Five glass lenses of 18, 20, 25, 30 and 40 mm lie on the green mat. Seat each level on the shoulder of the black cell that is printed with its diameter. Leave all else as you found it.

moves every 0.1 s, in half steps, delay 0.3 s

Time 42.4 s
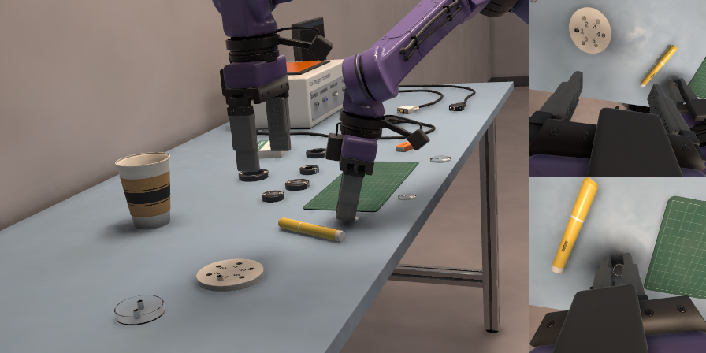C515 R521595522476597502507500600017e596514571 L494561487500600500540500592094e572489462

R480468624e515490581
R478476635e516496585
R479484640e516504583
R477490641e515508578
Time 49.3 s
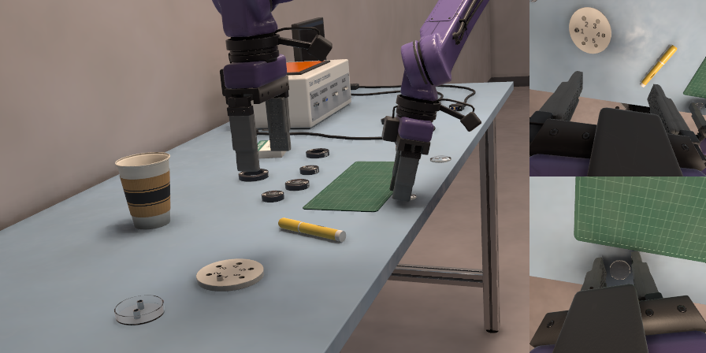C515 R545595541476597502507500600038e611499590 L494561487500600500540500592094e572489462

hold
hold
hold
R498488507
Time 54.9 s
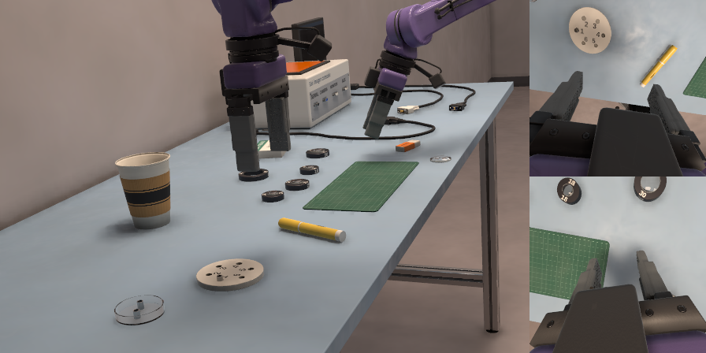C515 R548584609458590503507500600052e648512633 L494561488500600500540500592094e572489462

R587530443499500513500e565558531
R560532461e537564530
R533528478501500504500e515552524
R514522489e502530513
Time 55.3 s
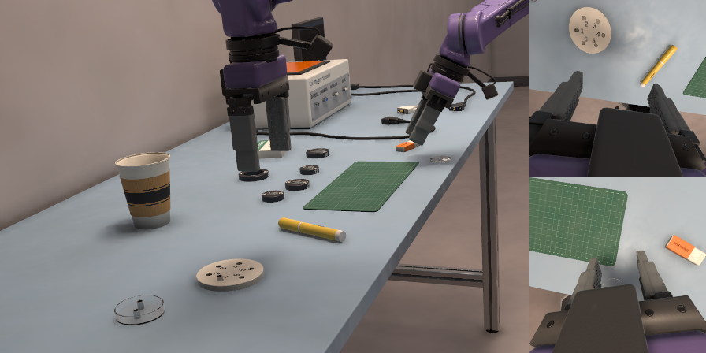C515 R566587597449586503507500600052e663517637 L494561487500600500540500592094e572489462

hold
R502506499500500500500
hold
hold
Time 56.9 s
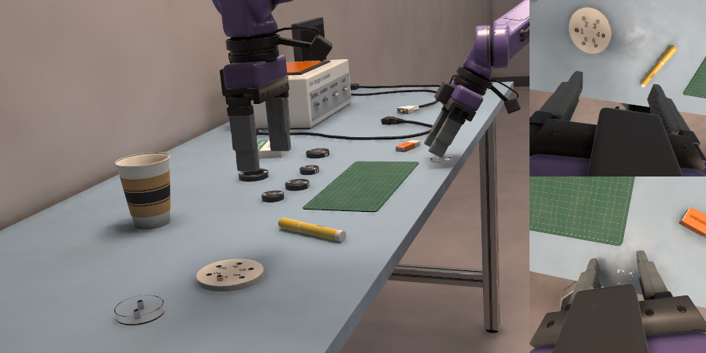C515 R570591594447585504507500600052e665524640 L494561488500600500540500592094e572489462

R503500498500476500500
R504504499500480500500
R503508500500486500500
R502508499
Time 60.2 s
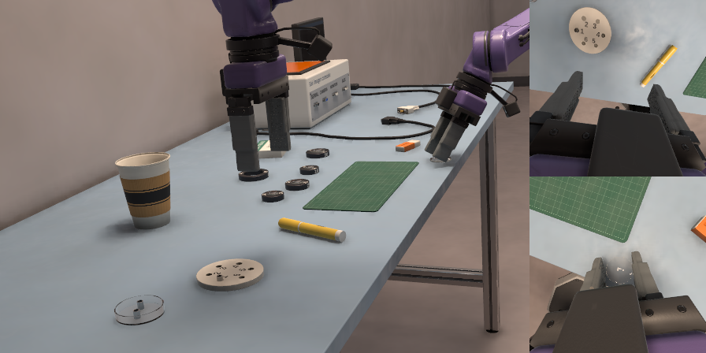C515 R571593593448585494489500599039e668529641 L494561488500600500540500592094e572489462

R373468506
R362476505498504501500
R358482505
R355486505500504503500e380486459
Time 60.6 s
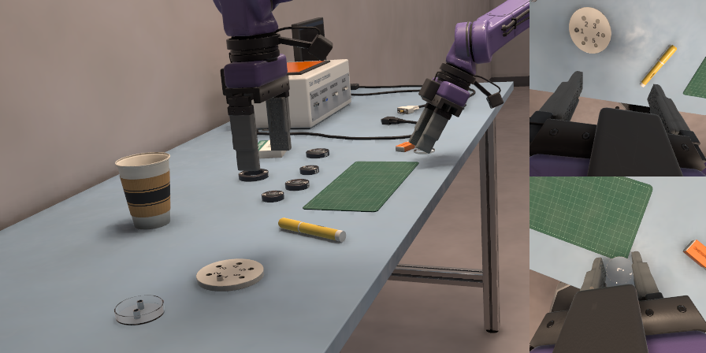C515 R559588594448586495491500600039e655518638 L494561487500600500540500592094e572489462

R356490507500504503500e383504459
R354494508500504503500
R356500509500504503500
R354502508500504503500
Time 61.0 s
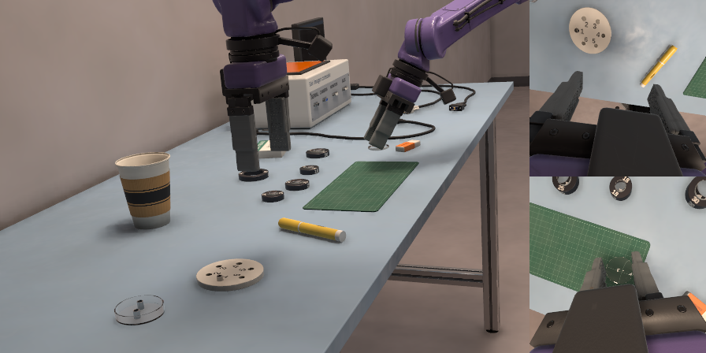C515 R536585595448586496492500600039e635514631 L494561488500600500540500592094e572489462

R354506508e390548442
R356510509501504502500e390562435
R358514510501504502500e391576426
R368522510
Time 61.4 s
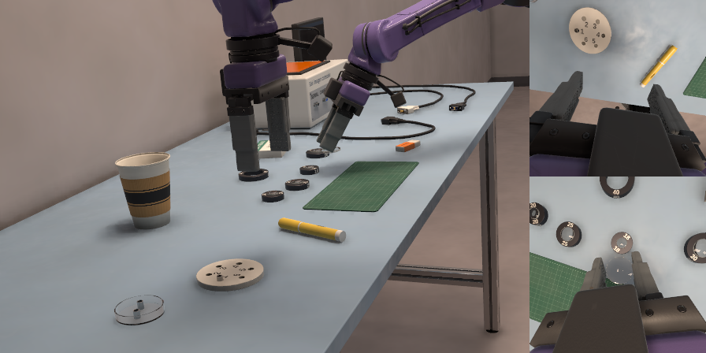C515 R513585597448586497495500600039e617519622 L494561488500600500540500592094e572489462

R386526507501504504500
R415530506501504504500
R445526506
R469522505
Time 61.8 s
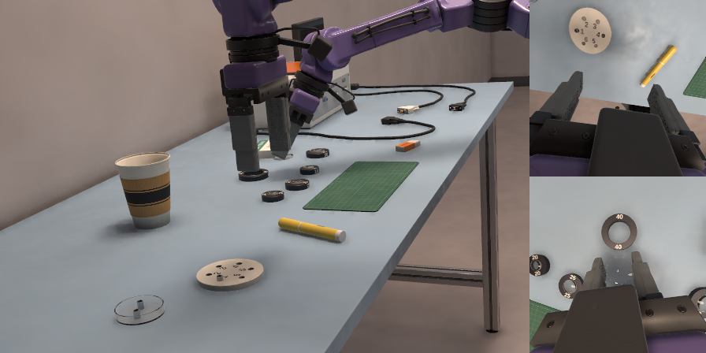C515 R491587598449586497496501600039e600531610 L494561488500600500540500592094e572489462

R486514505
hold
hold
hold
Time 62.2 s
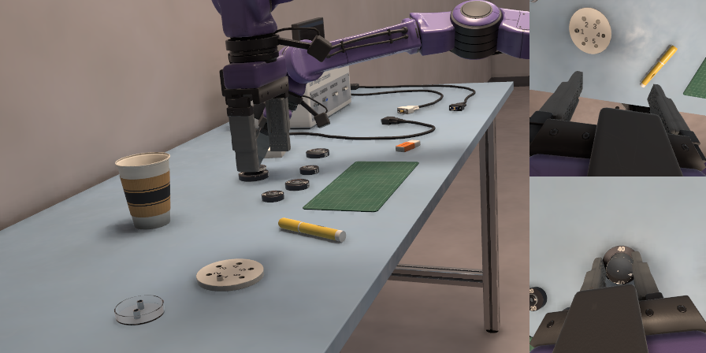C515 R482591598447585498497500600039e594537603 L494561487500600500540500592094e572489462

R498502501
R496502501
R496504501
R497504500
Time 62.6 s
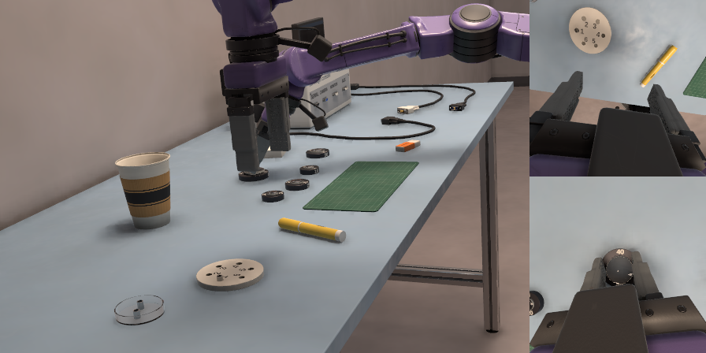C515 R481592599447585499498500600039e594538602 L494561488500600500540500592094e572489462

R500504500
R500504500
hold
hold
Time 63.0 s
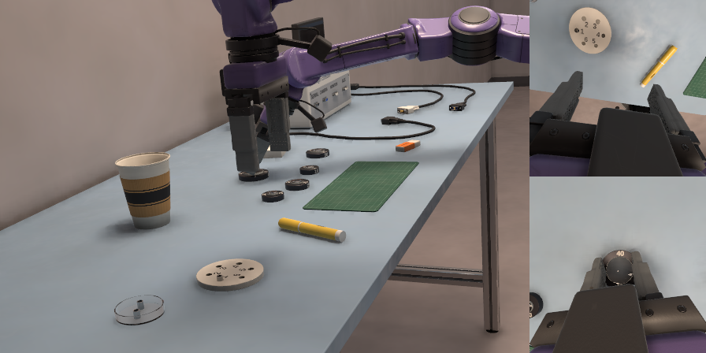C515 R480593599447585499498500600039e593539601 L494561487500600500540500592094e572489462

hold
R500504500500500500510
R500504500500500500508
hold
hold
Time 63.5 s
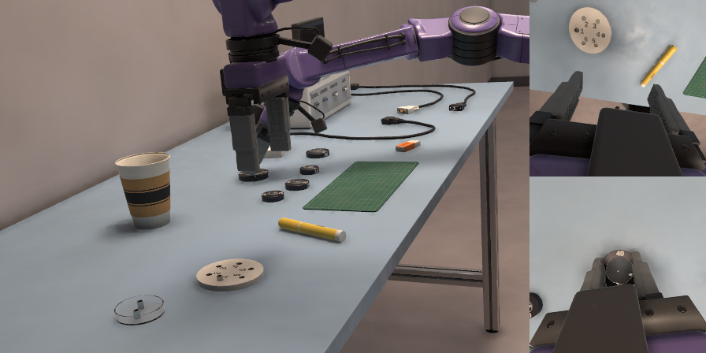C515 R480593599447585499498500600048e593540601 L494561488500600500540500592094e572489462

R501496502
R503484500500500497500
R514462502500500493533
R530436503501500484500
R554426502500500473500
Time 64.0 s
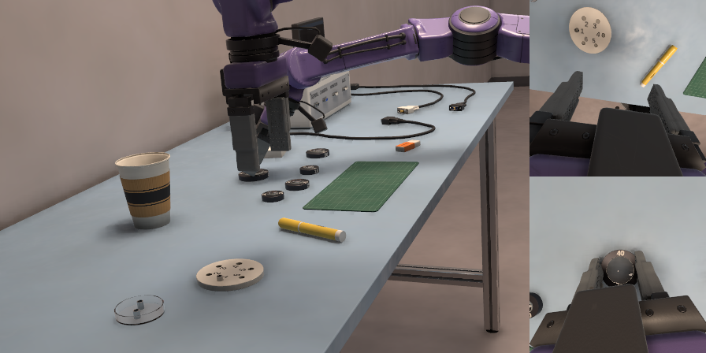C515 R480593599447585499498500600047e593539601 L494561488500600500540500592094e572489462

R577428503502500462500
R595442504501500457500
R605456505501500457500e525458527
R601468505501500464500
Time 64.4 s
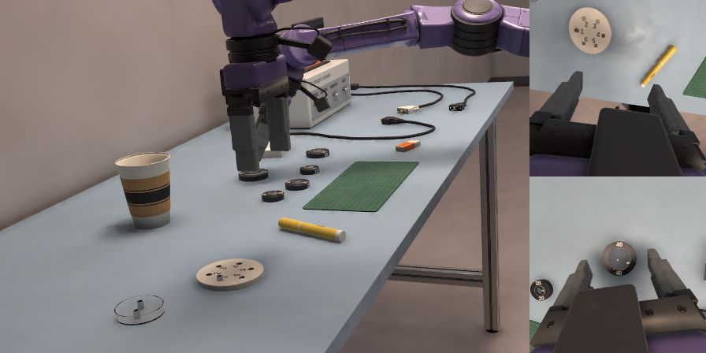C515 R485584599455589499498500600080e594535601 L494561488500600500540500592094e572489462

R584478506501500474500
R558486505501500484500
R533494501
hold
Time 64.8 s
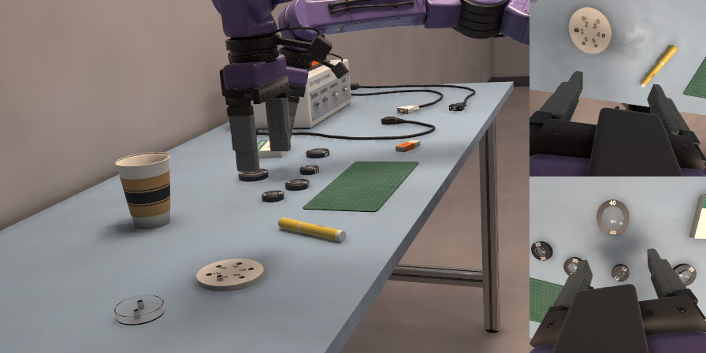C515 R502576600476597499498500600080e599526606 L494561488500600500540500592094e572489462

hold
hold
hold
hold
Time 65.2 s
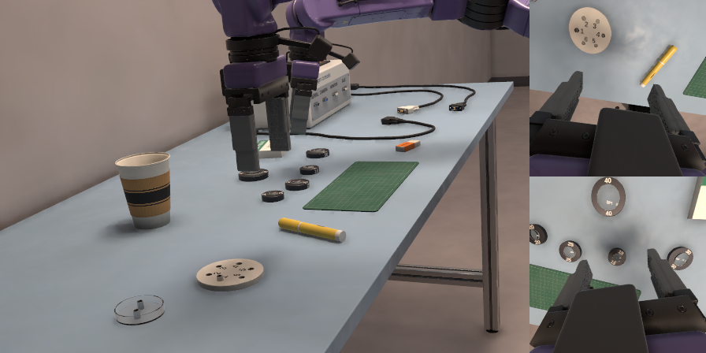C515 R506575600479598500498500600080e601524608 L494561488500600500540500592094e572489462

hold
hold
hold
hold
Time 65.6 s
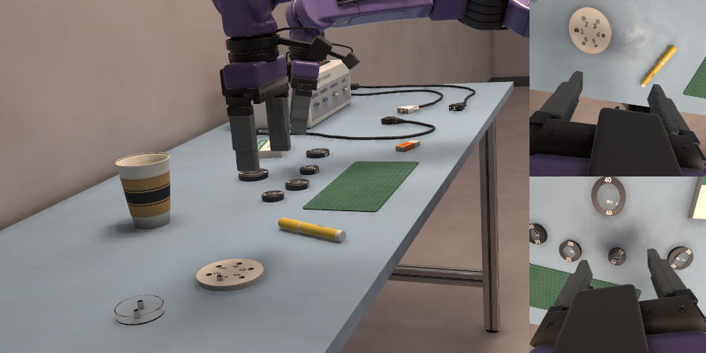C515 R506575600479598500498500600080e601524608 L494561488500600500540500592094e572489462

hold
hold
hold
hold
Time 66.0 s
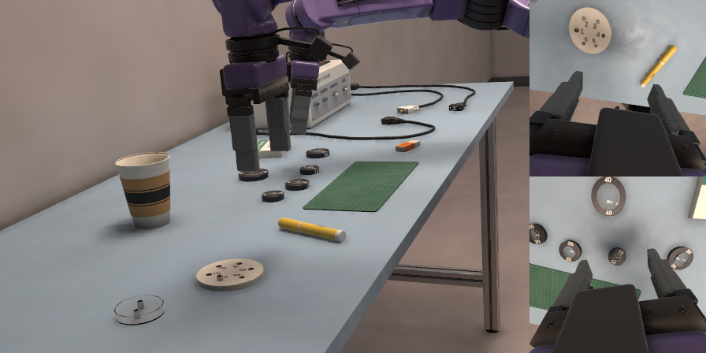C515 R506575600479598500498500600080e601524608 L494561488500600500540500592094e572489462

done
